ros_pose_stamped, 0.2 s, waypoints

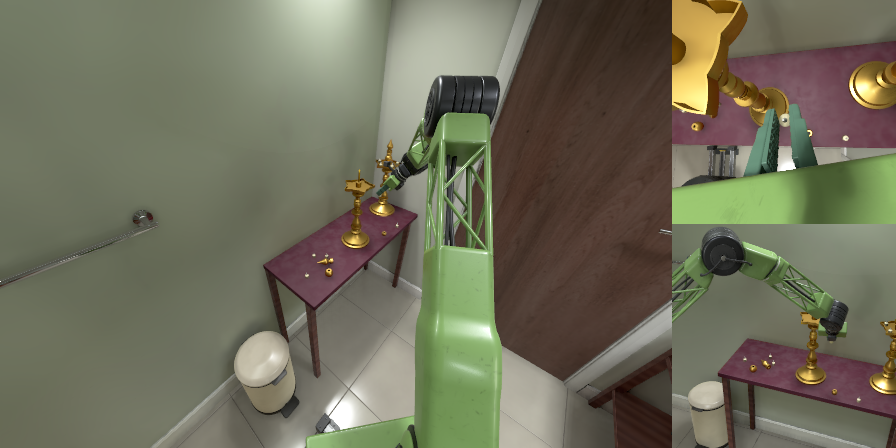R 1003 -173 960, 40 47 -79, 77 -63 1, 15. Base. Head -9 35. Camera 26 182 1504, 81 -12 -58, -15 -99 0
pose: {position: {x: 1.0033, y: -0.1728, z: 0.9604}, orientation: {x: -0.853, y: -0.406, z: -0.297, w: 0.137}}
gripper: {position: 0.0148}
base: {forward: 0.0000, left: 0.0000, turn_left: 0.000}
head: {pan: -0.150, tilt: 0.619}

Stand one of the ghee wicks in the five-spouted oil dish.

pose: {position: {x: 1.0120, y: -0.1553, z: 1.0090}, orientation: {x: -0.843, y: -0.424, z: -0.302, w: 0.132}}
gripper: {position: 0.0135}
head: {pan: -0.148, tilt: 0.620}
